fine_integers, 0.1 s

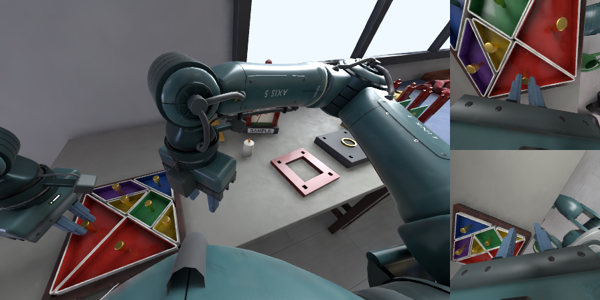R 271 0 919, -1 0 -100, -67 -74 1, 38. L 295 261 853, 0 -1 -100, -96 29 0, 15. Base. Head -10 42. Camera 112 -15 1185, 73 -13 -67, -17 -99 0
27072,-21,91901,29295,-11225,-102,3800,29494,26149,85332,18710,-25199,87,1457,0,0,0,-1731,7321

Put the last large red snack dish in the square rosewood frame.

27071,-11,91900,29293,-11223,-105,3800,29484,26151,85482,18745,-25247,185,3757,2,-12,2,-1726,7317
